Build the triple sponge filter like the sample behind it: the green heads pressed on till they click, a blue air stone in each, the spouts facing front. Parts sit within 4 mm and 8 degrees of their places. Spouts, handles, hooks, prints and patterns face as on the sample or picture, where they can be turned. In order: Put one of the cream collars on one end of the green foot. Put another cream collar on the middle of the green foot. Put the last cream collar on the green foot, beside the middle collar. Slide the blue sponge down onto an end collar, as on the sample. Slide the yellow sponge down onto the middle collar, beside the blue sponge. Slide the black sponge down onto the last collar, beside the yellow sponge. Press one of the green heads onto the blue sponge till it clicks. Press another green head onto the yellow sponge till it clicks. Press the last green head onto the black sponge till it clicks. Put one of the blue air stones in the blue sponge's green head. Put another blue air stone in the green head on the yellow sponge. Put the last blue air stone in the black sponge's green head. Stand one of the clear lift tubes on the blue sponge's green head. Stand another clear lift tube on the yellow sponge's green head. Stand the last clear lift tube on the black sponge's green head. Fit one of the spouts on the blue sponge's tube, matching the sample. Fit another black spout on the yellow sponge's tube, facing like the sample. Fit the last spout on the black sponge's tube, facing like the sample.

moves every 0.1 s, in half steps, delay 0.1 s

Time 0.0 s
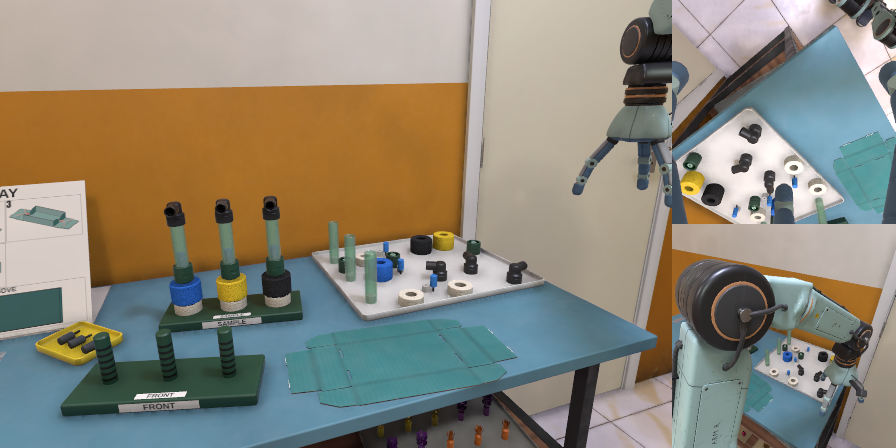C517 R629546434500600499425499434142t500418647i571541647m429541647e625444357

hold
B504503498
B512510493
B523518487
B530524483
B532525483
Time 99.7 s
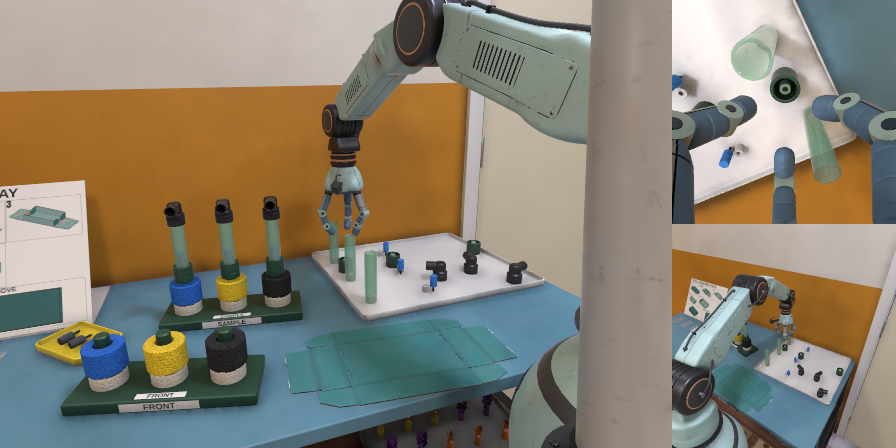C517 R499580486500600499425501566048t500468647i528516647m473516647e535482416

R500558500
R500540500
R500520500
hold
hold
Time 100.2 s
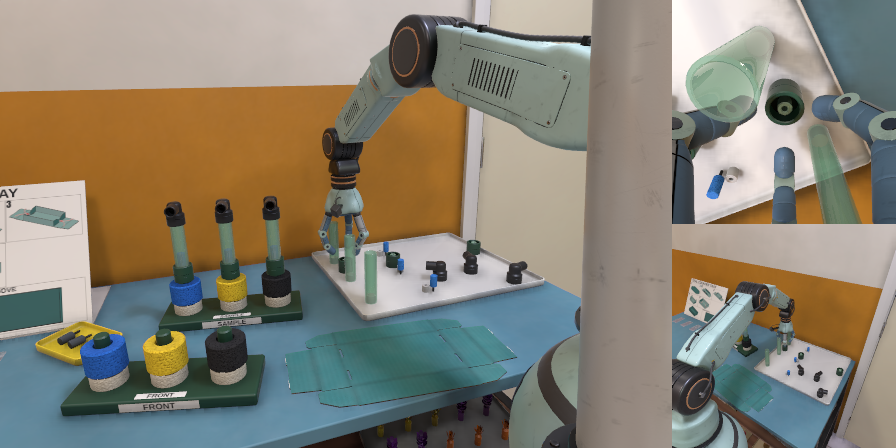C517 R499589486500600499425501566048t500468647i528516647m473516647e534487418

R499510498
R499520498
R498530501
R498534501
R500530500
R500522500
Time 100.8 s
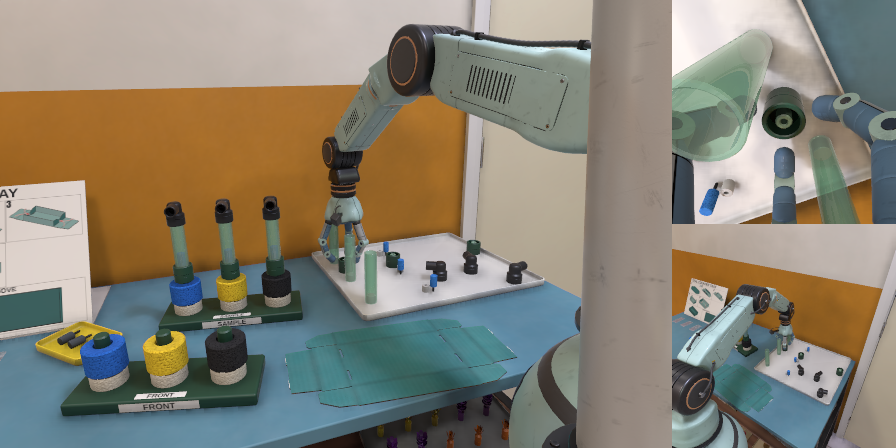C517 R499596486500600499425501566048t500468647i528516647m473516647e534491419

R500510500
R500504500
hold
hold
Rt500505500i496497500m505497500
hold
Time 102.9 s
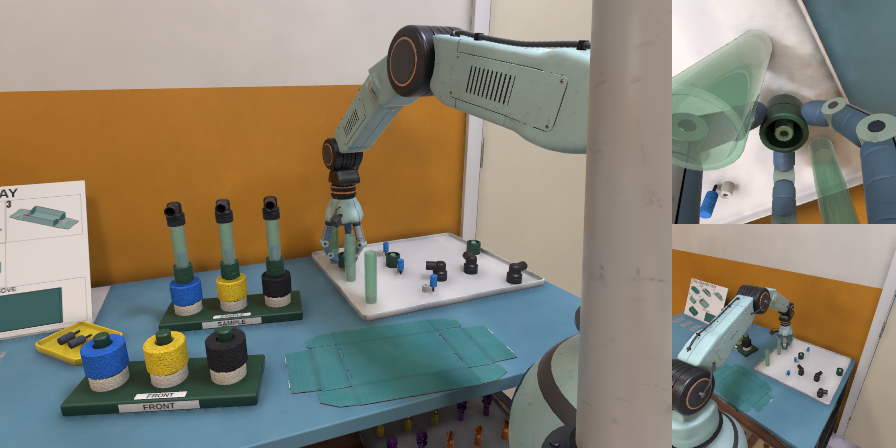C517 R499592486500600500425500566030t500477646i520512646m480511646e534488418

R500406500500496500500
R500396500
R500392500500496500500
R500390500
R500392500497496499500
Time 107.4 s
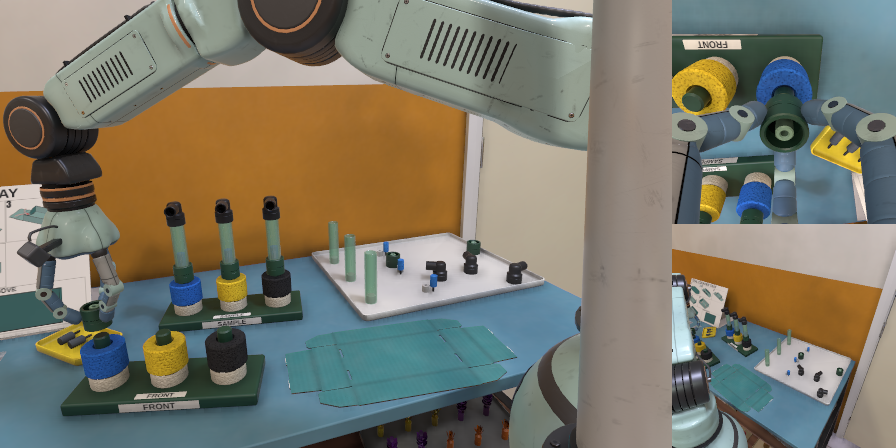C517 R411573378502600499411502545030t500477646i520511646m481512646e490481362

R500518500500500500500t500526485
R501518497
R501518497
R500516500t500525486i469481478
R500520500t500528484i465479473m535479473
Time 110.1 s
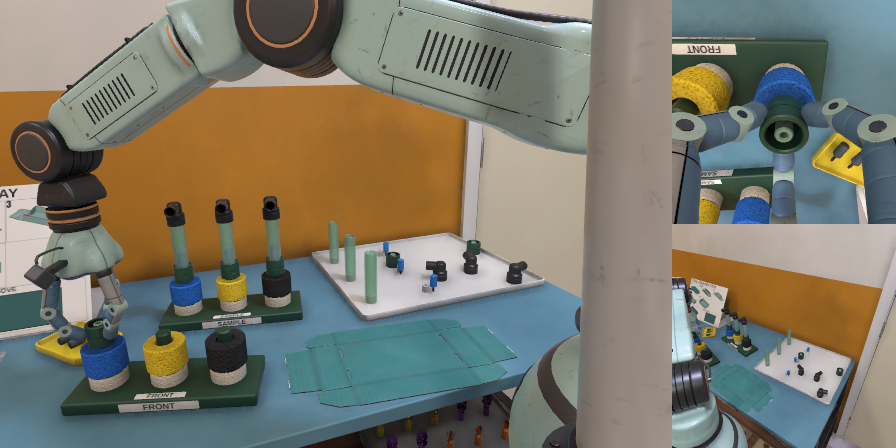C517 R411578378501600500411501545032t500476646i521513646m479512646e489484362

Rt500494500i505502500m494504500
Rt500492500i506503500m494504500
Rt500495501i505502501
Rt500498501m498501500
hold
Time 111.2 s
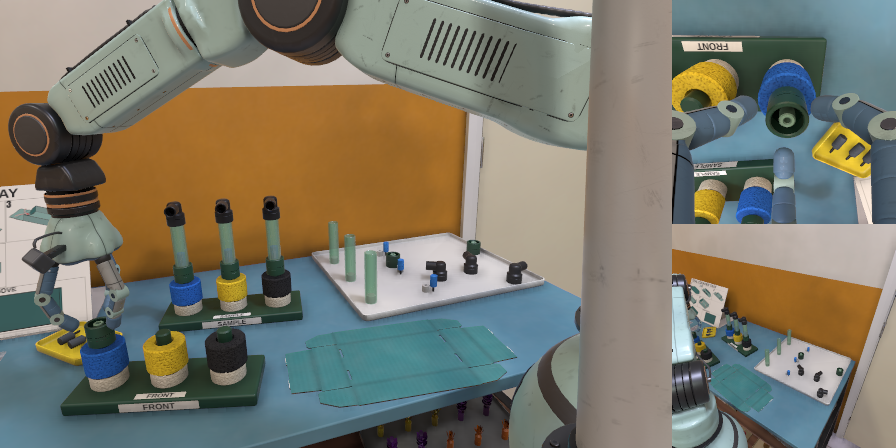C517 R413571378501600499411501545047t500469647i527516647m473516646e492478362

R572472505
R592476510
R603480515
R607484520
R606486524
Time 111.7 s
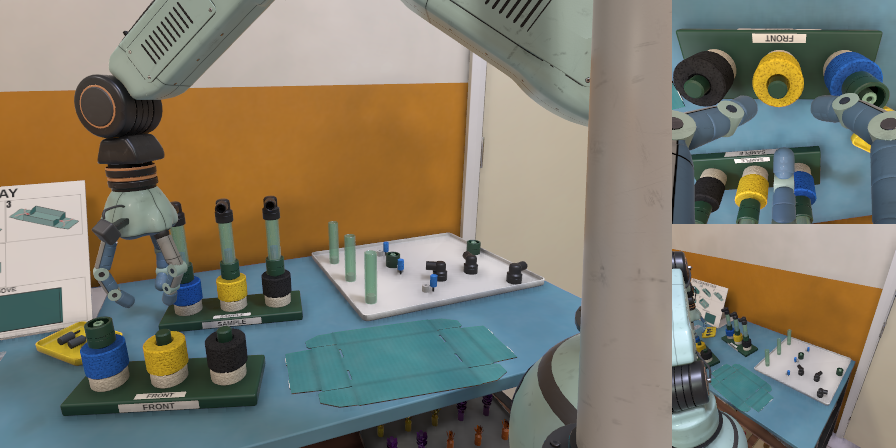C517 R437565381501600500411501545047t500469647i527516647m473516646e508455363

R604488531
R604492536
R601494541
R598494544
R595496547
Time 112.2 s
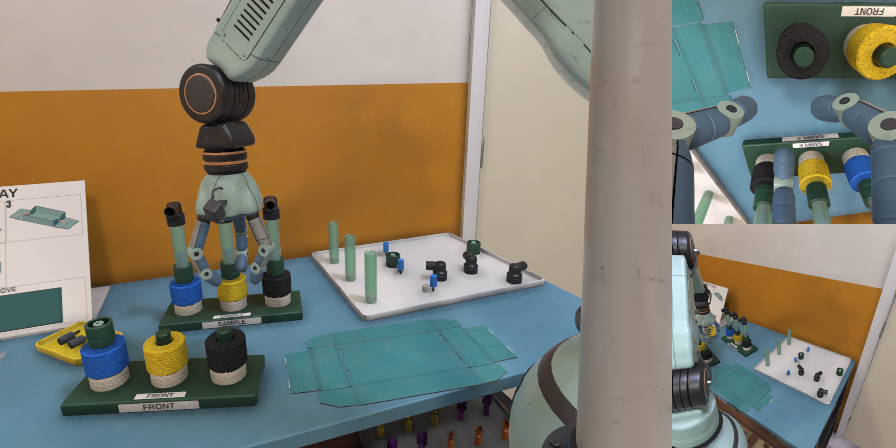C517 R464563392501600499411501545047t500469647i527516647m473516646e524442367

R595498554
R591500559
R588500563
R584502566502500499500
R581504569
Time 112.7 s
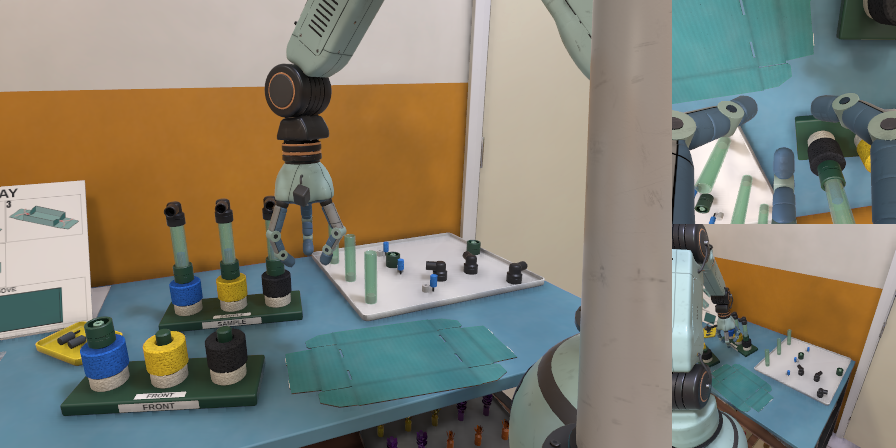C517 R488563408500600499411501545047t500469647i527516647m473516646e537437372

R578504577
R575506580
R570508584
R566510585
R561512589
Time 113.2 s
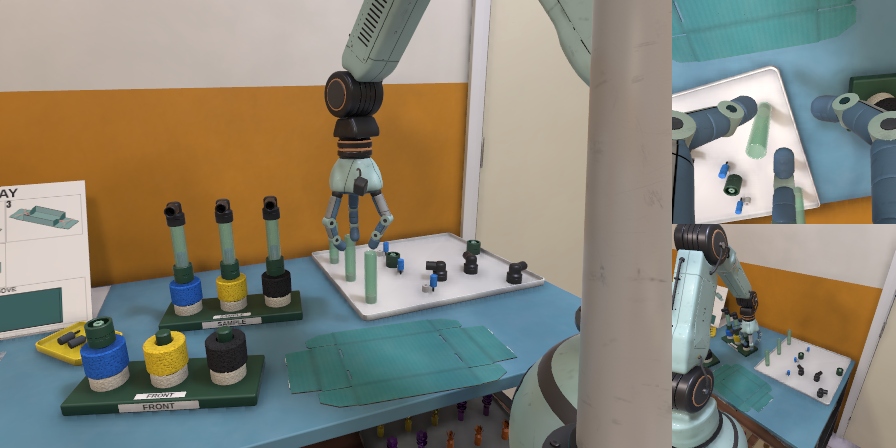C517 R508564431500600499411501545047t500469647i527516647m473516646e544439382

R555512591
R552516594
R548518595
R543520597
R538522597
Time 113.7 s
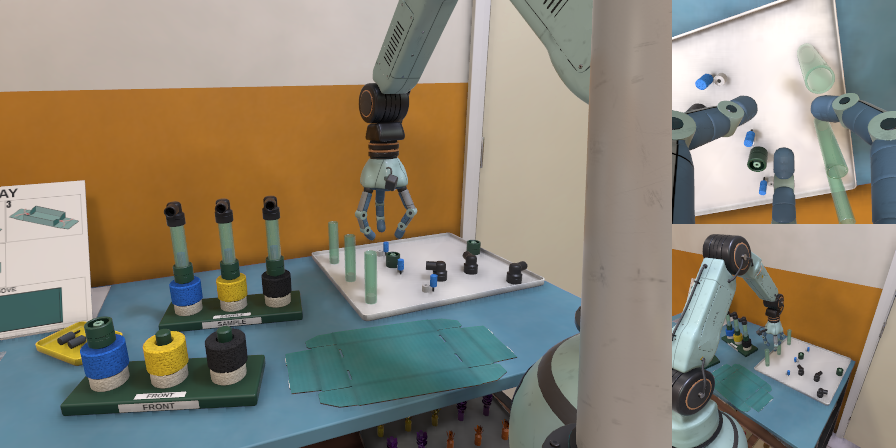C517 R521569457500600499411501545047t500469647i527516647m473516646e547448397

R533526601
R529530600
R524536600
R518542595503500501500
R512552583
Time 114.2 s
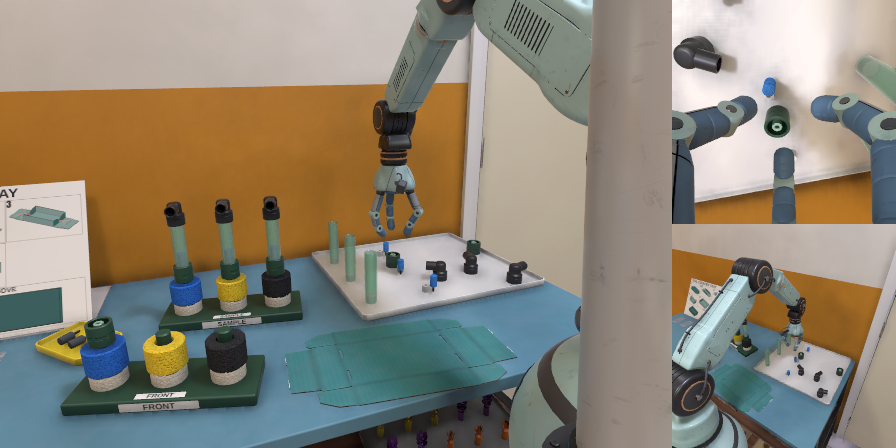C517 R528578484500600499411501545047t500469647i527516647m473516646e550467415

R506556566
R501550540
R499538515
R499520503
hold
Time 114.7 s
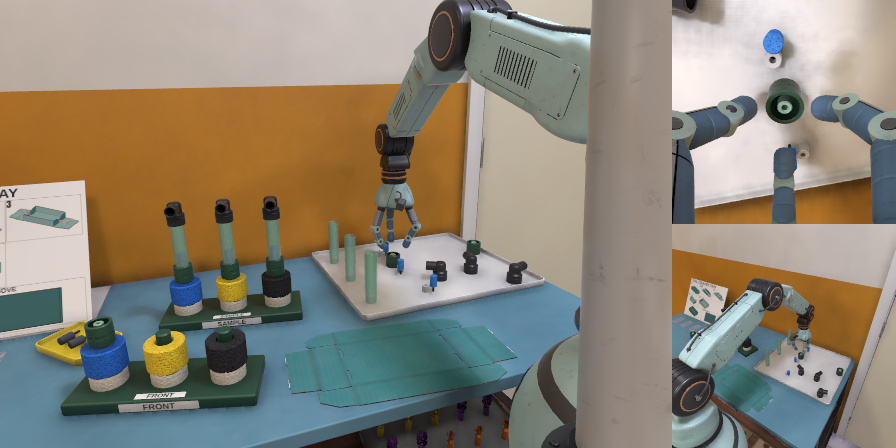C517 R529589493500600499411500545047t500469647i527516647m473516646e550481422

hold
hold
R498510501
R498520501
R498530501
R498534501
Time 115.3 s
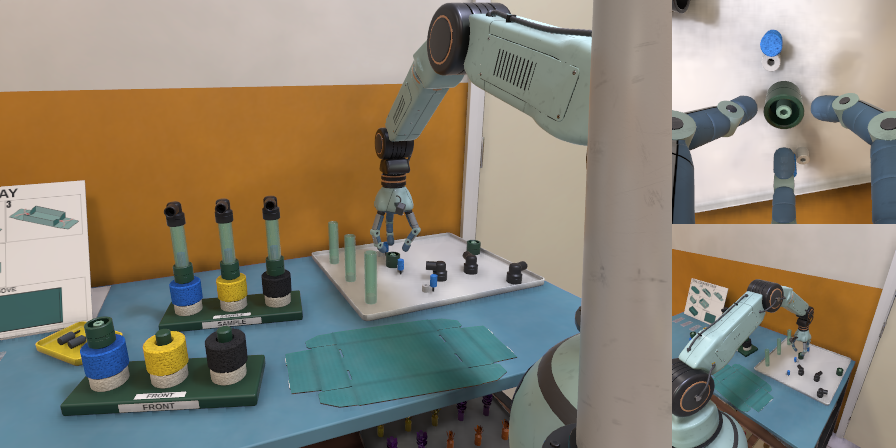C517 R529592493500600500411500545047t500469647i527516647m473516646e549484423

R499532498
R500522500
R500510500
R500504500
hold
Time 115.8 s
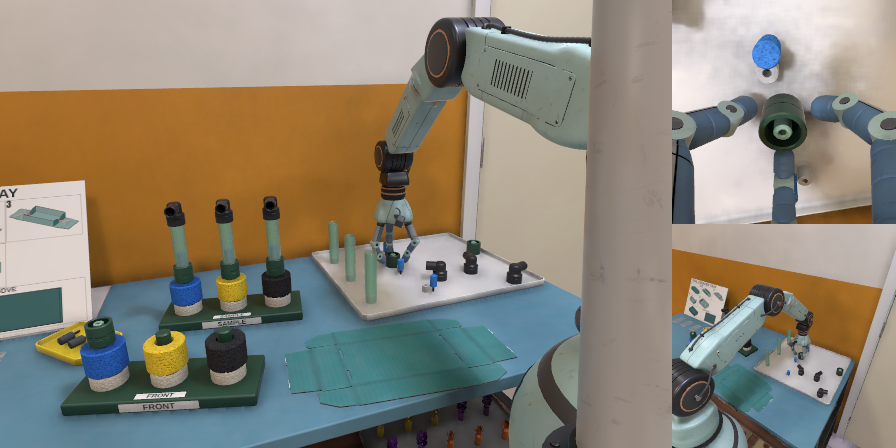C517 R529598493500600500411500545047t500469647i527516647m473516646e549487424

hold
Rt500505500i496498500m504498500
hold
Rt500505500i496497500
Rt500505500i496497500m504498500
Rt500505500i496497500m504498500
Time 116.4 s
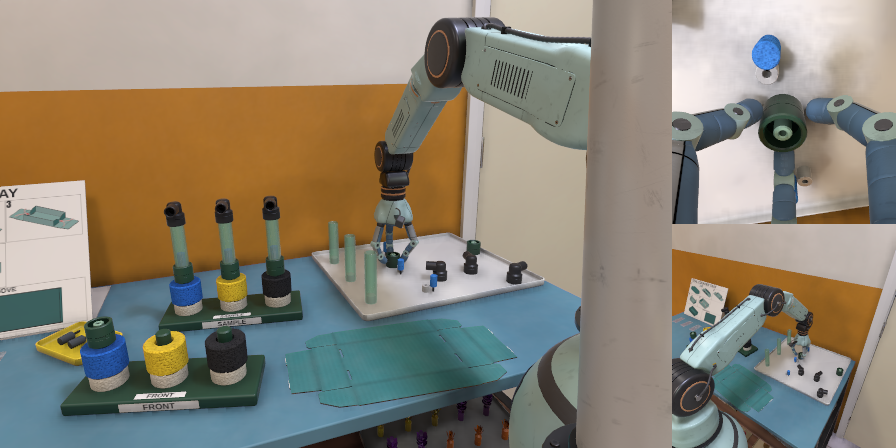C517 R529598493500600500411500545037t500475647i523513647m477514646e549487424

Rt500505500i496498500
Rt500501500i499500500m500499500
Rt500506497i491495496m508495496
Rt500512495i484491492m515490493
Rt500516492i480488488m520488489
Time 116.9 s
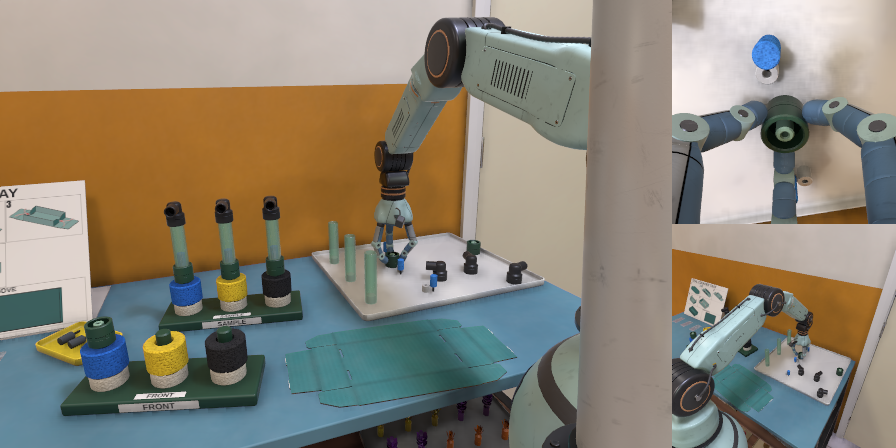C517 R529598493500600500411500545031t500478646i520512646m479512646e549487424

Ri481489490
Rm519489490
hold
hold
R500486500
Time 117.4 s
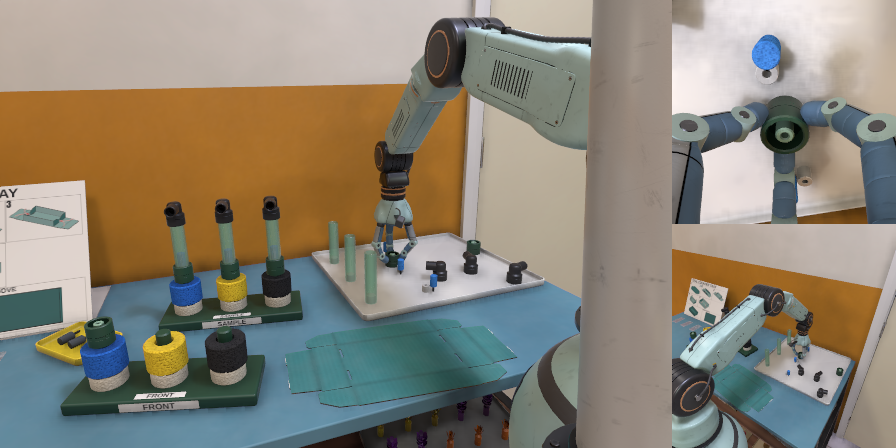C517 R529598493500600500411500545029t500479646i520511646m480512646e549487424

R499468498
R499446490
R497432478
R491422456
R485420433
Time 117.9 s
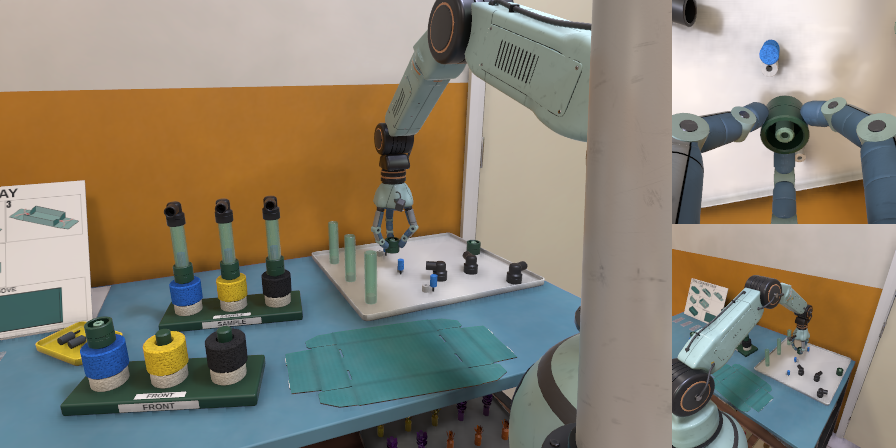C517 R528583488500600500411500545029t500479646i520511646m480512646e549473418

R480430418
R475440411
R468448409
R463454407
R459462406
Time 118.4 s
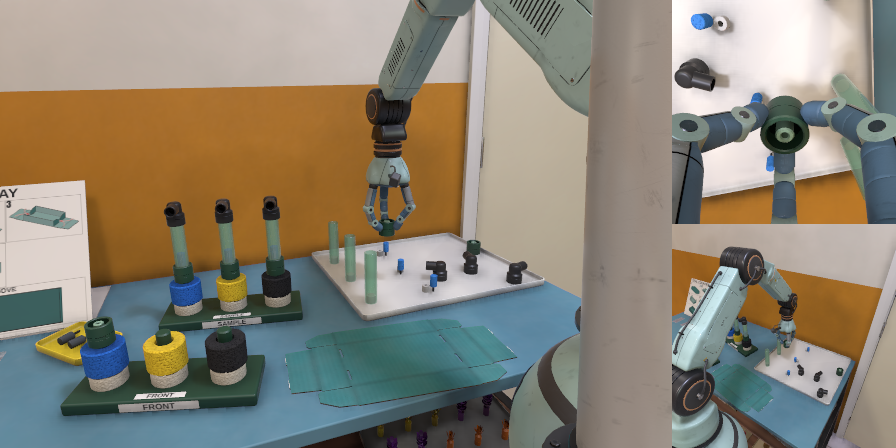C517 R521567464500600501411500545029t500479646i520511646m480512646e548451400

R454466406
R450470405
R446474407
R443476410
R439478411
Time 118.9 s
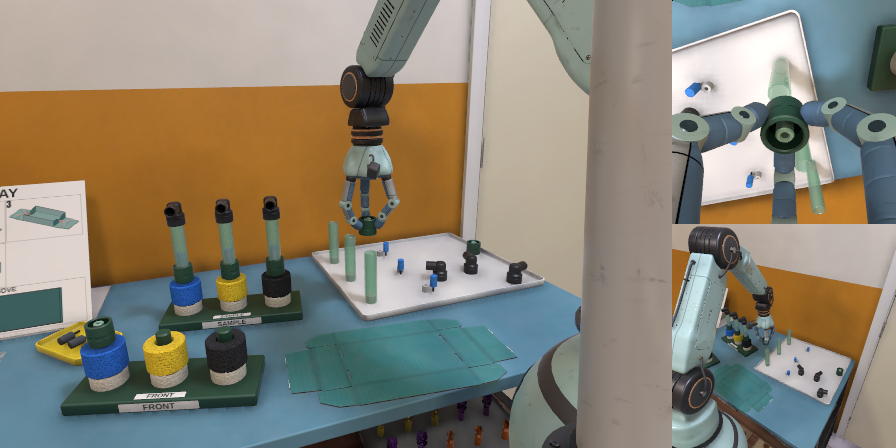C517 R507559439500600501411500545029t500479646i520511646m480512646e545440384

R435482412
R432484414
R429486417
R425490420
R422492423
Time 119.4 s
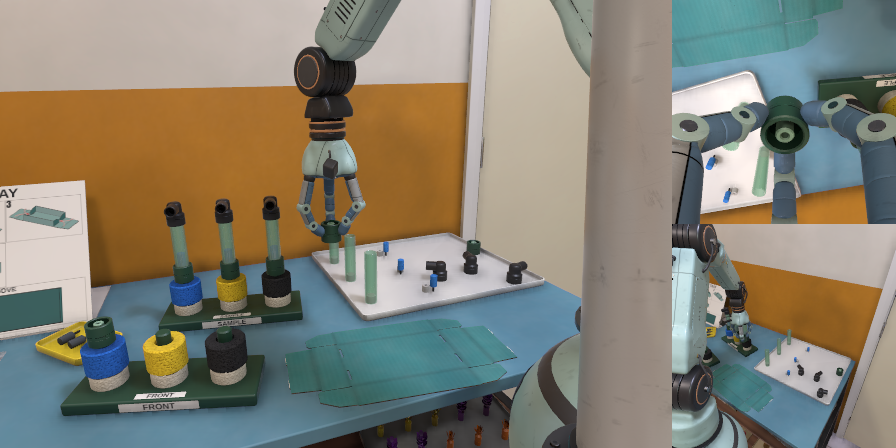C517 R489555415501600500411500545029t500479646i520511646m480512646e540436372

R419492427
R416494430
R413498433
R409500434500500500500
R409502439
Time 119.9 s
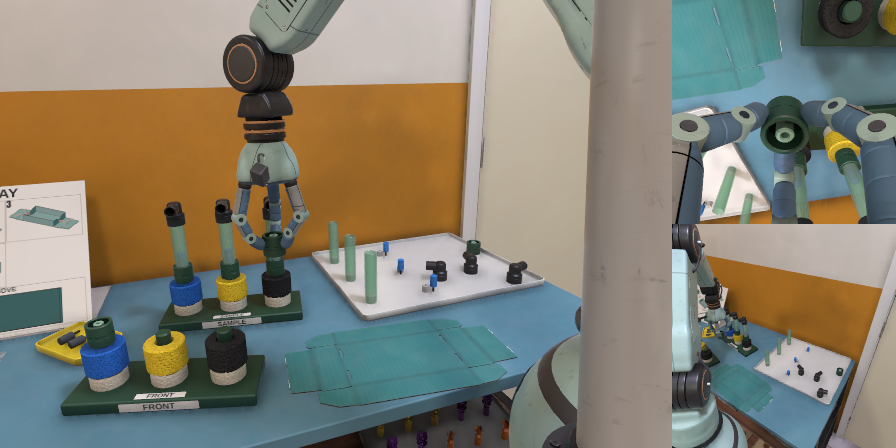C517 R467554396501600501411501545029t500479646i520511646m480512646e529439366

R406506444
R406510448498500501500
R403514451
R405518459
R421526468
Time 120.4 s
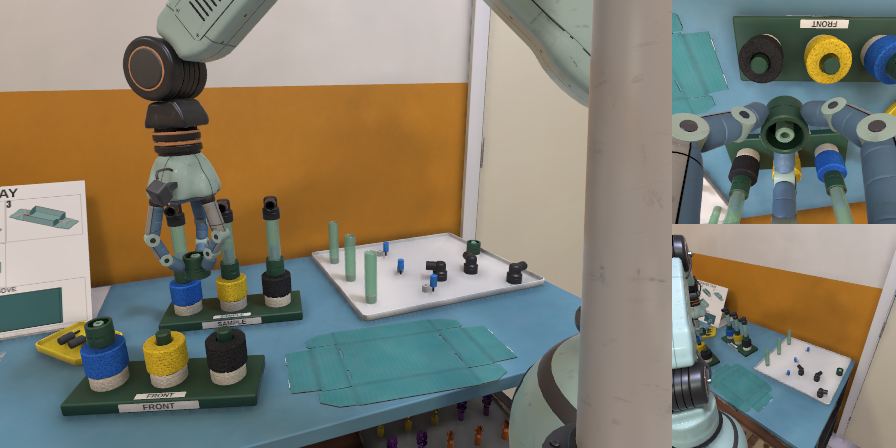C517 R441557382502600501411502545029t500479646i520511646m480512646e513450362

R440532479
R466540488
R488546496
R500546500
R503538501
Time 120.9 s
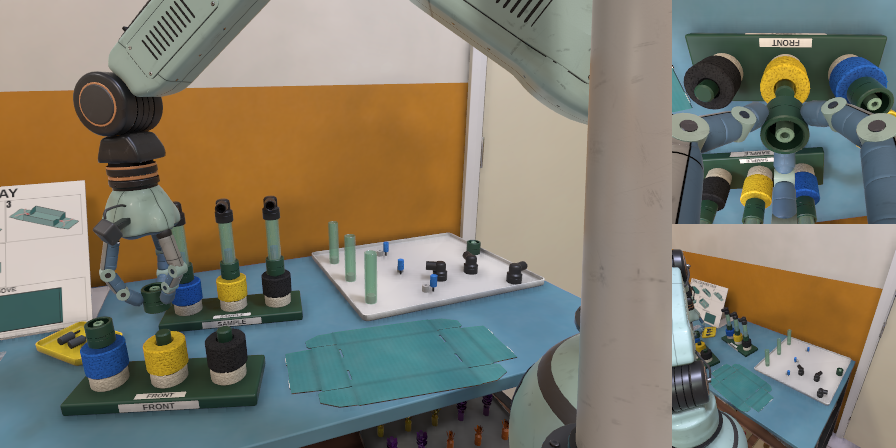C517 R433568379502600500411501545029t500479646i520511646m480512646e504459362

R501520502
R500506500
hold
hold
R500508500t500518491i476487487m523486487
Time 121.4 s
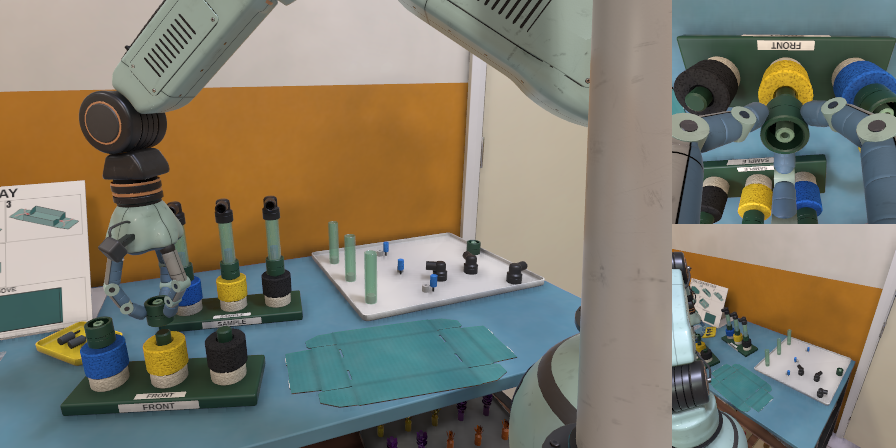C517 R433570379501600500411501545029t500479646i520511646m480512646e503460362

R498518501t500529483i464480474m535479474
R498522501t500534478i459477465m540476466
R500520500t500534477m540476465
R502518499
R500518500
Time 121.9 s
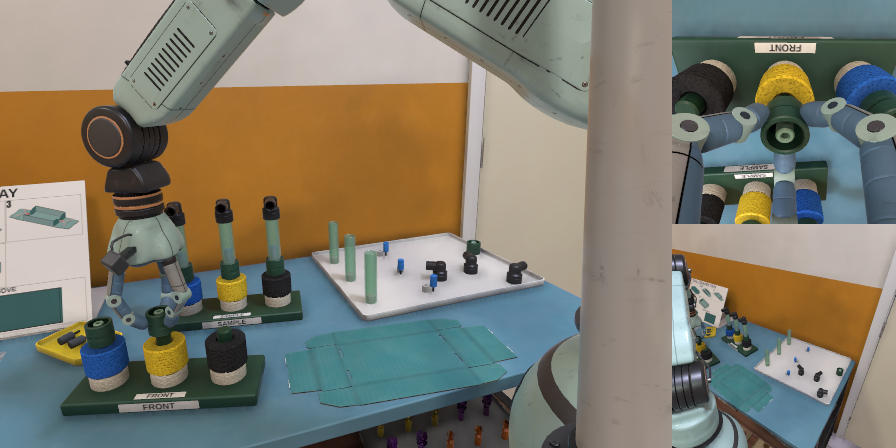C517 R433575379501600500411501545028t500480645i519511645m480512645e502462363

R500518500
R500518500
R500522500
R500526500t500532479
R500532500
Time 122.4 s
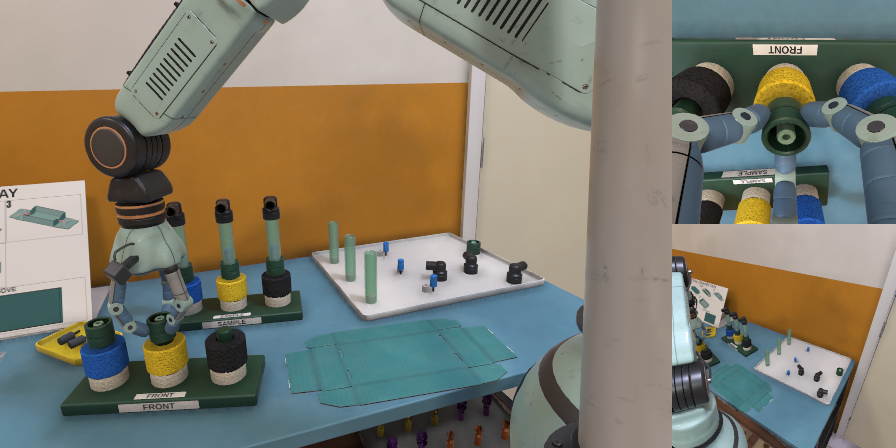C517 R433578379501600501411501545028t500480644i519511645m481513645e501464363

R500530500
hold
hold
R500522500
R500514500
R500508500
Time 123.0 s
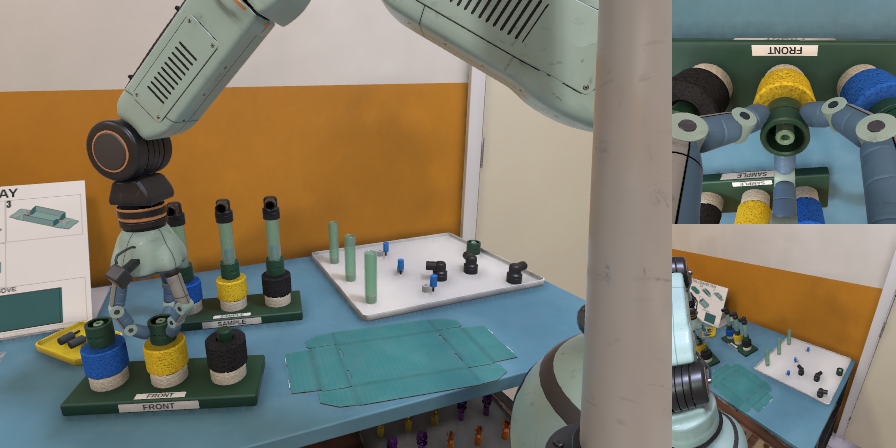C517 R433578379501600501411500545028t500480645i519511645m481512644e501464363

R500502500
hold
R499502498
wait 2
R500498500
R500496500
hold
